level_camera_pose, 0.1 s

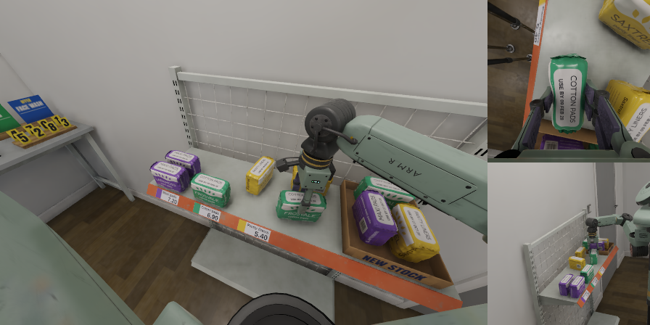R 164 384 287, 0 100 0, 12 0 99, 48. Base. Camera 457, 0 65 76, 100 0 0
R541596322500600500512500599048 B500500500

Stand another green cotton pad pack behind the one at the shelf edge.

R541594322500600500512500599047
